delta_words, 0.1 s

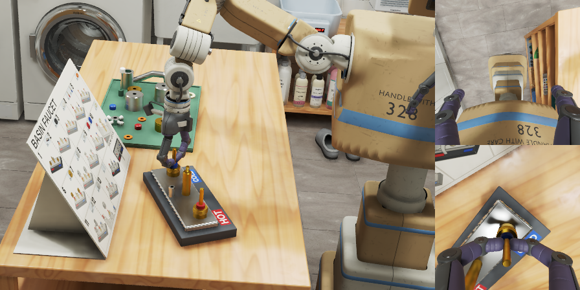R -38 884 1487, 0 100 -1, 50 1 87, 4, tips 0 -12 128, 0 9 128. L 518 624 1326, 0 100 0, -99 0 13, 126, tips 0 75 146, 0 -74 147. Base. Camera 1810, 4 48 87, 100 -8 0

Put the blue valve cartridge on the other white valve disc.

R left 1 tipaway 0 close 4t500504499i500493498 L left 1 tipaway 0
